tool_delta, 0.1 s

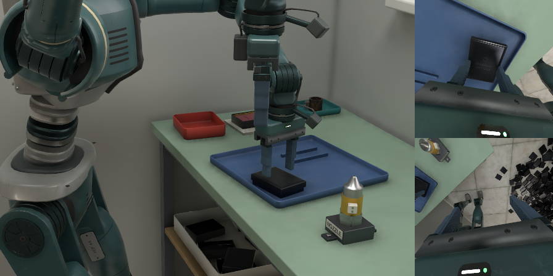R 88 342 1051, 0 100 0, -7 0 -100, 110. L 165 611 1431, 0 100 1, -80 1 -60, 59. Base. Camera 1514, 0 35 94, 100 -1 0

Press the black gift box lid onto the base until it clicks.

R500500500 L500500500500500500497 B500500500
